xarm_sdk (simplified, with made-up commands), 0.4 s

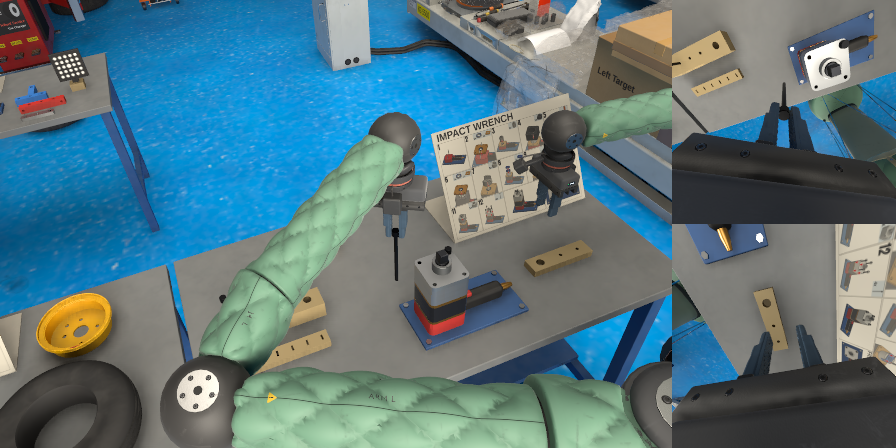R 611 -195 171, 0 0 -100, 98 -19 0, 34. L 622 237 327, 0 1 -100, -70 -71 -1, 14. Camera 3 675 1035, 66 -33 -67, -52 -85 -9
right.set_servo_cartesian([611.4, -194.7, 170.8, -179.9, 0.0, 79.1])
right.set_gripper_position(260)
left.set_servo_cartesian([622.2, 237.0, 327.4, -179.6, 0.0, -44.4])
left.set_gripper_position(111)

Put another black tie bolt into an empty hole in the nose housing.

right.set_servo_cartesian([611.4, -195.3, 170.7, -179.9, 0.0, 79.1])
left.set_servo_cartesian([578.6, 183.3, 333.1, -179.9, 0.2, -28.3])
left.set_gripper_position(51)
